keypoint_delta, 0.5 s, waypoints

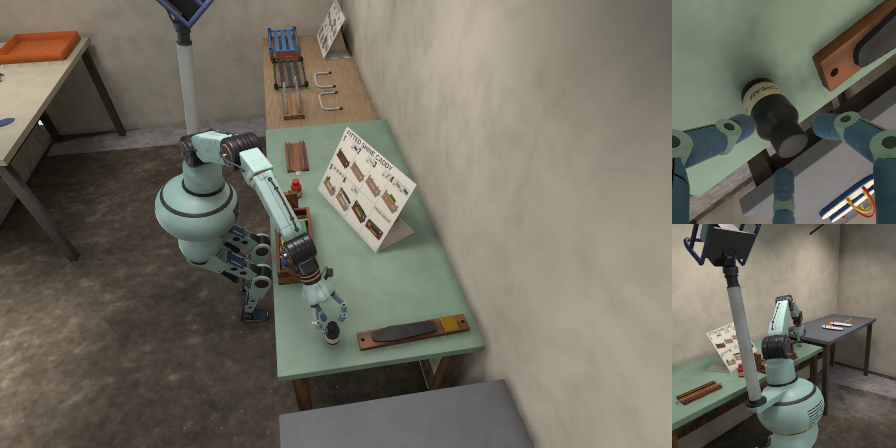R -25 1051 593, 32 86 -40, 54 -51 -67, 52, tips 0 -34 146, 29 17 146, -29 17 146. Base. Camera 1139, 0 73 69, 100 1 0

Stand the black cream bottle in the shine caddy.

R504511495502498496497502502t500502500i498499500m502499500 B500500500
